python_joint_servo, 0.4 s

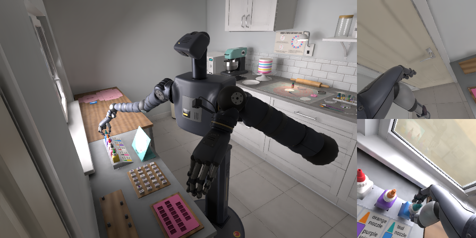R joints -17 54 59 39 72 -60 -57, 208 -828 100, 0 0 -100, 90 -43 0, 23, tips 15 27 124, 24 65 126, 6 66 125, -10 40 65, -22 40 59. L joints 71 71 -37 122 76 -97 42, 465 324 474, 0 0 -100, -100 0 0, 96, tips 15 12 123, 21 -106 124, 4 -106 125, -13 -107 122, -28 -104 102. Torso joints 802. Base. Camera 809 578 860, -64 -63 -44, -67 74 -7
right.servo_j([-0.302, 0.940, 1.029, 0.679, 1.251, -1.043, -0.993])
right.gripper.move(0.023)
right.move_thumb(0.015, 0.027, 0.124)
right.move_index(0.024, 0.065, 0.126)
right.move_middle(0.006, 0.066, 0.125)
right.move_ring(-0.010, 0.040, 0.065)
right.move_little(-0.022, 0.040, 0.059)
left.servo_j([1.233, 1.235, -0.643, 2.131, 1.319, -1.694, 0.740])
left.gripper.move(0.096)
left.move_thumb(0.015, 0.012, 0.123)
left.move_index(0.021, -0.106, 0.124)
left.move_middle(0.004, -0.106, 0.125)
left.move_ring(-0.013, -0.107, 0.122)
left.move_little(-0.028, -0.104, 0.102)
torso.move(0.802)
base.move(0.000, 0.000, 0.000)

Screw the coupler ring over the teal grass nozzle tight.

right.servo_j([-0.289, 0.760, 1.079, 1.030, 0.703, -0.963, -0.172])
right.gripper.move(0.006)
right.move_thumb(0.019, 0.057, 0.113)
right.move_index(0.022, 0.048, 0.120)
right.move_middle(0.006, 0.052, 0.119)
right.move_ring(-0.010, 0.040, 0.061)
right.move_little(-0.021, 0.040, 0.056)
left.servo_j([1.232, 1.234, -0.643, 2.132, 1.318, -1.694, 0.741])
